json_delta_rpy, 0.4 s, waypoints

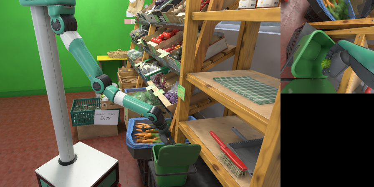R 781 115 714, 67 -24 -71, -21 85 -49, 38, tips 21 27 153, 29 86 154, 6 85 154. Camera 1104 -751 1450, -50 78 -38, 84 54 0

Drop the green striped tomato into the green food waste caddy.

{"arm": {"position": {"x": -1.3, "y": -10.2, "z": -37.9}, "rotation": {"roll": -0.4, "pitch": 0.0, "yaw": -0.1}, "grip": 0.19, "thumb": {"thumb_x": 0.3, "thumb_y": 4.2, "thumb_z": -0.2}, "index": {"index_x": 0.6, "index_y": -3.7, "index_z": -0.4}, "middle": {"middle_x": 0.1, "middle_y": -0.7, "middle_z": -0.5}}}
